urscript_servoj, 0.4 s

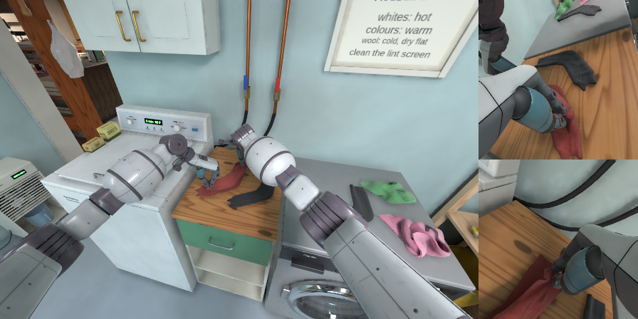R joints 76 -2 -54 49 19 -68 46, 932 110 912, -1 0 -100, 100 -5 -1, 0, tips 21 46 154, 31 63 155, 6 62 154. L joints 56 40 -36 86 76 -72 -40, 749 239 915, 0 0 -100, -46 89 0, 0, tips 21 -46 154, 32 -63 155, 6 -61 153. Torso joints 530. Base. Head 9 37. Camera 161 13 1520, 79 12 -61, 15 -99 0
servoj([1.3248, -0.0305, -0.9478, 0.8601, 0.3308, -1.1848, 0.8092]) # right
rq_move(255) # right
set_thumb([0.021, 0.046, 0.154]) # right
set_index([0.031, 0.063, 0.155]) # right
set_middle([0.006, 0.062, 0.154]) # right
servoj([0.9727, 0.6984, -0.6268, 1.4950, 1.3193, -1.2603, -0.7031]) # left
rq_move(255) # left
set_thumb([0.021, -0.046, 0.154]) # left
set_index([0.032, -0.063, 0.155]) # left
set_middle([0.006, -0.061, 0.153]) # left
set_torso([0.530])
set_base([0.000, 0.000, 0.0000])
set_head([0.1507, 0.6504])

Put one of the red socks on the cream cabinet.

servoj([1.3888, -0.0818, -1.0977, 0.6843, 0.4359, -1.0565, 0.8609]) # right
set_thumb([0.024, 0.075, 0.142]) # right
set_index([0.028, 0.043, 0.146]) # right
set_middle([0.007, 0.054, 0.150]) # right
servoj([0.9676, 0.6842, -0.6275, 1.4107, 1.3287, -1.2340, -0.7826]) # left
set_thumb([0.024, -0.078, 0.142]) # left
set_index([0.028, -0.042, 0.147]) # left
set_middle([0.007, -0.055, 0.150]) # left
